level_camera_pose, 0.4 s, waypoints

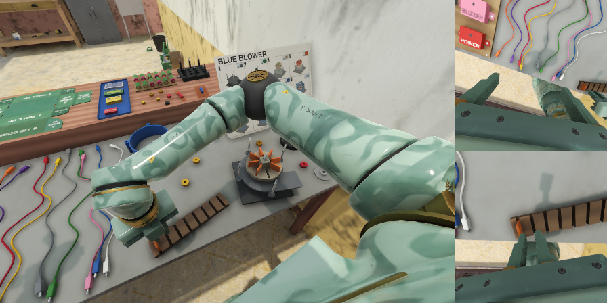R -164 451 149, 1 100 0, 78 -1 63, 16. L -488 230 59, 0 100 0, 86 0 52, 110. Base. Head -31 47. Camera 522, 0 73 68, 100 0 0
R459613287501600500578499563016 L378557265500600500586500552110 B500500500 E500500

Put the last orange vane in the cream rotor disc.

R454614284500600500579500561016
